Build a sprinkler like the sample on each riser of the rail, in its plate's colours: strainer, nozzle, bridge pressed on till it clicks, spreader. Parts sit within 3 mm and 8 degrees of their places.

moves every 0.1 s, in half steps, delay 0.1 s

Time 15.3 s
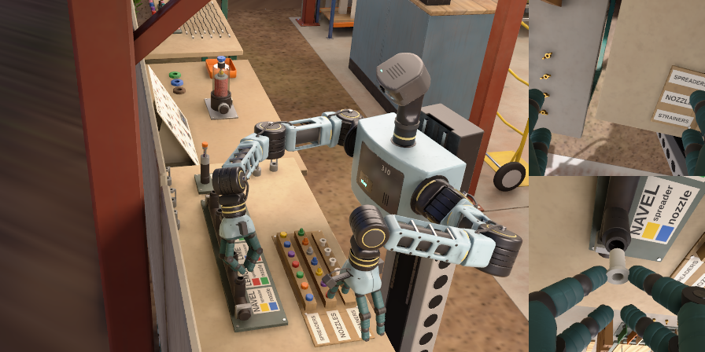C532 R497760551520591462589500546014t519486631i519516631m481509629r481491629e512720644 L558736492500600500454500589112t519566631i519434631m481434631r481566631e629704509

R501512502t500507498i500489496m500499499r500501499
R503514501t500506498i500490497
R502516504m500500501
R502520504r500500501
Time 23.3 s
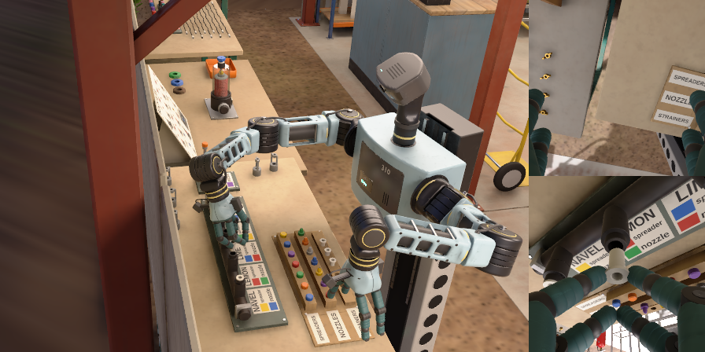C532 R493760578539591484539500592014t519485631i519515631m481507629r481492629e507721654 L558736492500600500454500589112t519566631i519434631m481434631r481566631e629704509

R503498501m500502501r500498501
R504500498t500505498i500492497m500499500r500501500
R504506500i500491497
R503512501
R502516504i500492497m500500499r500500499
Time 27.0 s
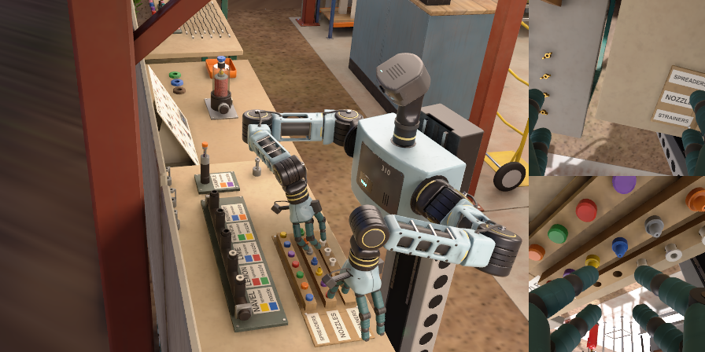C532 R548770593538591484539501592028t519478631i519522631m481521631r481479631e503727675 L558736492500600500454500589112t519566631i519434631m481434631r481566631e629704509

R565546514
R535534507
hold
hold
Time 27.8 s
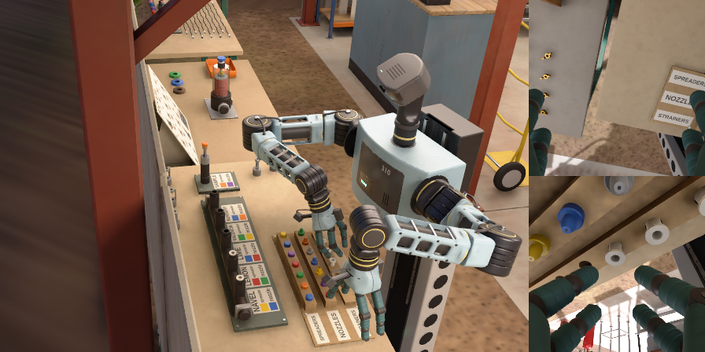C532 R561778596539591484539500592028t519478631i519522631m481521631r481479631e503731672 L558736492500600500454500589112t519566631i519434631m481434631r481566631e629704509

R512540496
R505526502
R502512504
hold
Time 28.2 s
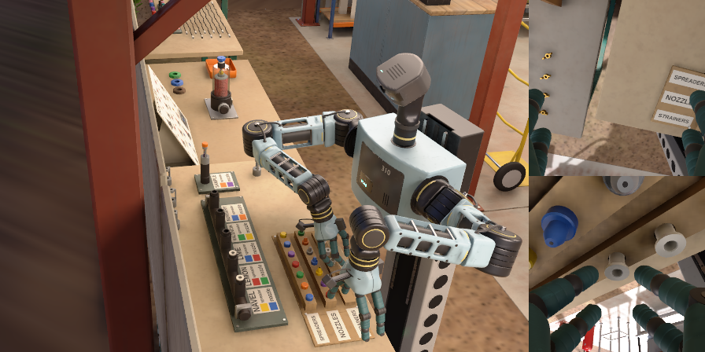C532 R563785595539591484539500592028t519478631i519522631m481521631r481479631e504734670 L558736492500600500454500589112t519566631i519434631m481434631r481566631e629704509

Rt500506500i500495500m500496500r500505500
hold
Rt500506500i500495500m500496500r500505500
Rt500504500i500495500m500496500r500504500
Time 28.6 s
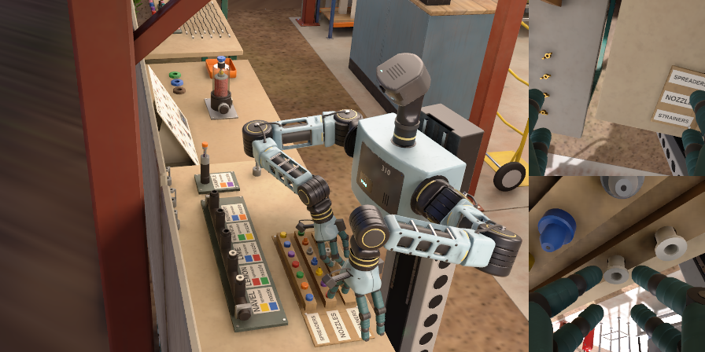C532 R563786595539591484539500592020t519482631i519519631m481519631r481482631e504734670 L558736492500600500454500589112t519566631i519434631m481434631r481566631e629704509

Rt500503499i500497499m500498499r500503499
Rt500507497i500490496m500491497r500509497
Rt500511495i500483493m500485494r500515494
Rt500512495i500481492m500484494r500516493
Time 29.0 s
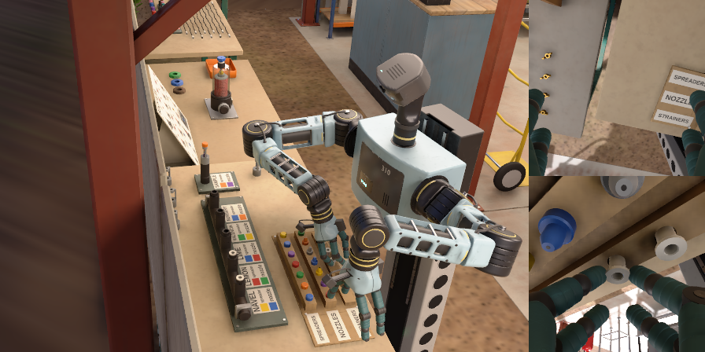C532 R563786595539591484539500592015t519485631i519516631m481514630r481487630e504734670 L558736492500600500454500589112t519566631i519434631m481434631r481566631e629704509

R501496502t500512495i500480491r500512494
R501474502
R495448503r500508496
R471428504i500481492
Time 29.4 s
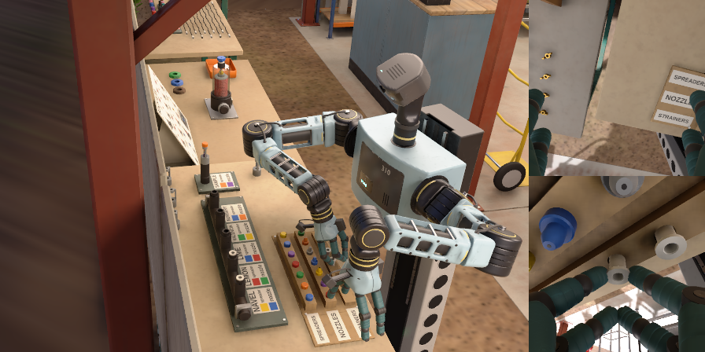C532 R563785595539591484539500592013t519487630i519516631m481506627r481495627e504734670 L558736492500600500454500589112t519566631i519434631m481434631r481566631e629704509

R441422508
R409430511
R387440513
R374452513
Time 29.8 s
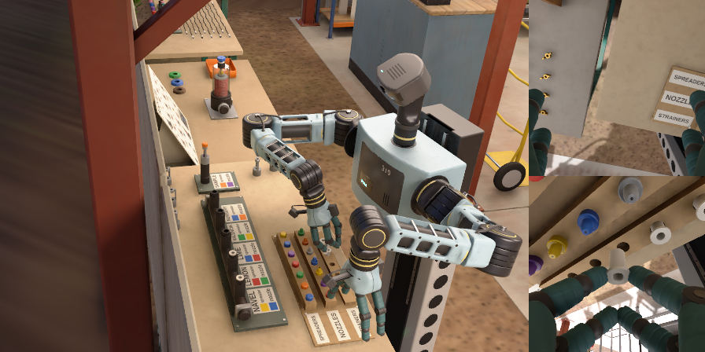C532 R555773595538591484539500592013t519487630i519516631m481506627r481494627e503729674 L558736492500600500454500589112t519566631i519434631m481434631r481566631e629704509

R370458513
R368462514
R368466514
R368468514
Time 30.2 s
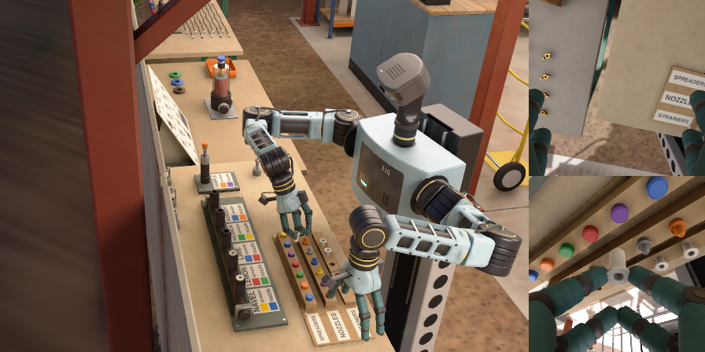C532 R533765597539591484539500592013t519487630i519516631m481506627r481494627e503726682 L558736492500600500454500589112t519566631i519434631m481434631r481566631e629704509

R368470514
R365472513e500480487
R367476512
R371482512
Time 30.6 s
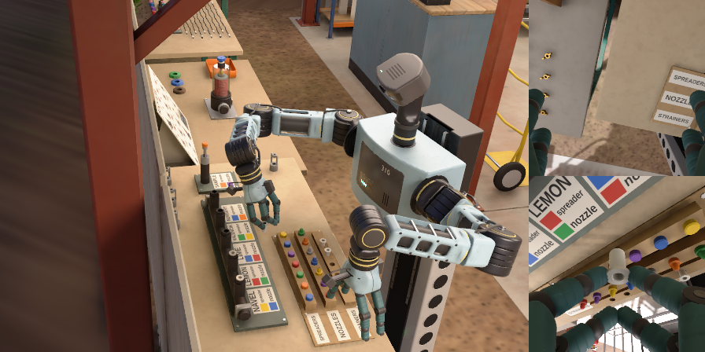C532 R511759600540590484538500592013t519487630i519516631m481506627r481494627e503725683 L558736492500600500454500589112t519566631i519434631m481434631r481566631e629704509

R383492513
R412508512501500502500t500511496m500493497r500507497
R444522509
R473522505
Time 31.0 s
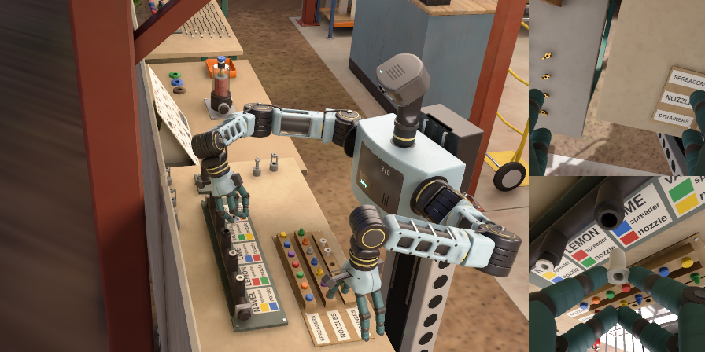C532 R491757601540590484538500592013t519487630i519516631m481506627r481494627e503722678 L558736492500600500454500589112t519566631i519434631m481434631r481566631e629704509

hold
Rt500510496i500482492m500494497
Rt500510497i500483493r500506497
R501500502m500495498
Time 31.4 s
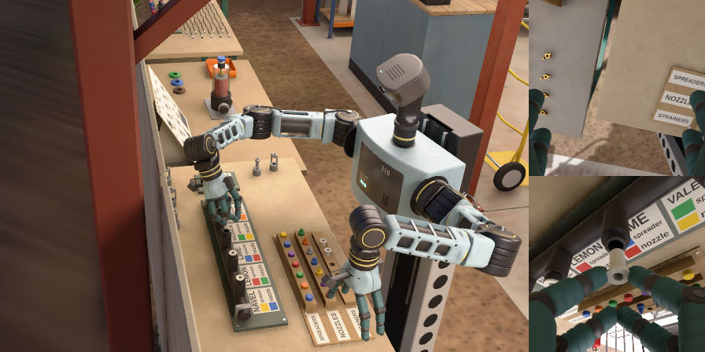C532 R487760602539591484538500592013t519486630i519516631m481506627r481494628e503723677 L558736492500600500454500589112t519566631i519434631m481434631r481566631e629704509

R501502502
R503508501t500509497i500484494m500496498r500504498
R504514500t500507497i500487495m500499499r500502499
R503516501t500506498i500489496m500501500r500501500
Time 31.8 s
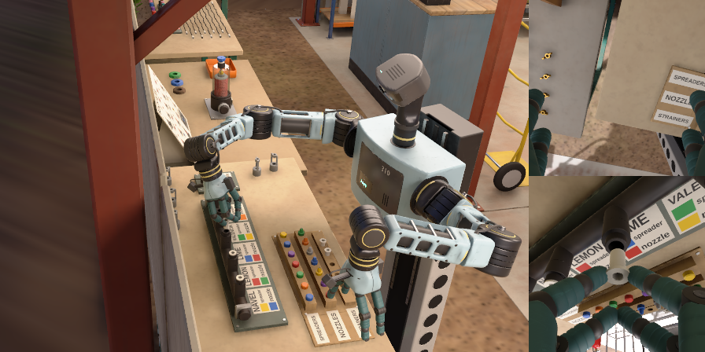C532 R487760602539591484538500592013t519486631i519516631m481507628r481494628e503723677 L558736492500600500454500589112t519566631i519434631m481434631r481566631e629704509

R501516502t500505499i500491497m500502501r500499501
R501520502t500505498
R501524502t500506498
R501526502t500505498i500492497m500501500r500499500
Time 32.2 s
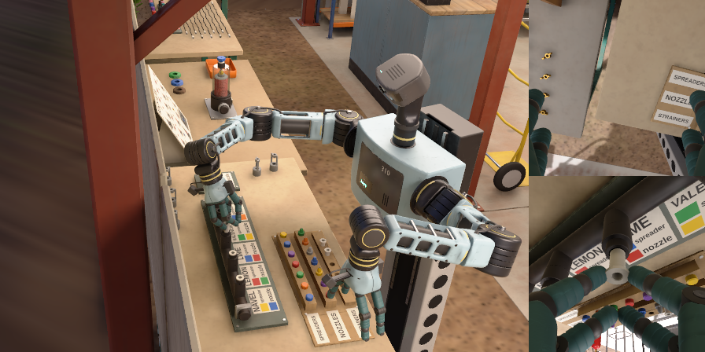C532 R487763601539591484538500592014t519485631i519516631m481509628r481493628e503725677 L558736492500600500454500589112t519566631i519434631m481434631r481566631e629704509

R501522502i500493498m500502501r500498501
R501514502t500504499
Rt500505498i500492497m500501500r500499500
Ri500491497m500499500
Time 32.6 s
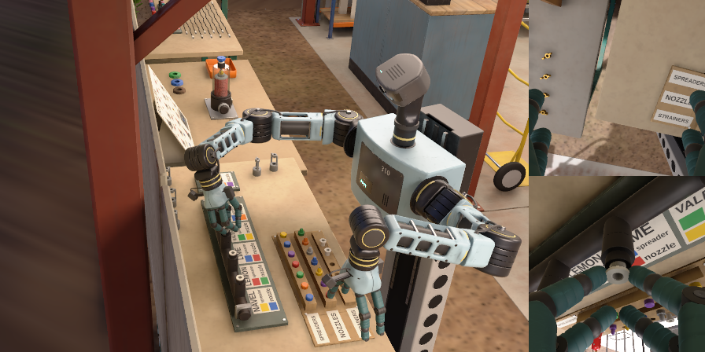C532 R487768601539591484538500592014t519486631i519516631m481510629r481492629e503726677 L558736492500600500454500589112t519566631i519434631m481434631r481566631e629704509

Ri500492497m500500499
Rt500506498i500489496m500498499r500502499
Rt500505499i500491497m500498499
R504502503t500502500i500497499m500499500r500501500
Rt500499500i500501500m500502501r500498501
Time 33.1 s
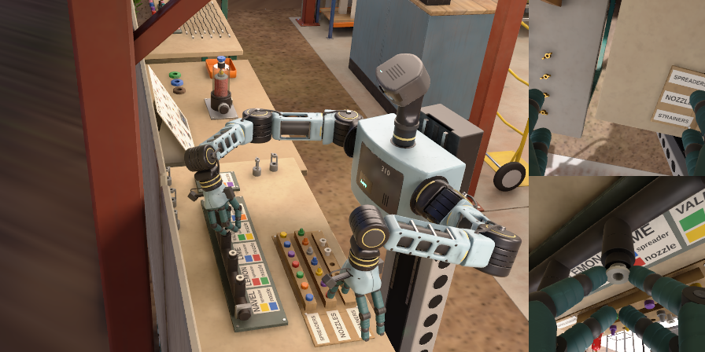C532 R487768601539591484538500592014t519486631i519516631m481509628r481492628e503726677 L558736492500600500454500589112t519566631i519434631m481434631r481566631e629704509

R501504502t500497500i500503500m500505501r500495501
R501502502t500495500i500505500m500507501r500493501
Rt500494499i500506499m500509501r500490501
R504496503t500496500i500505500m500508502r500491502
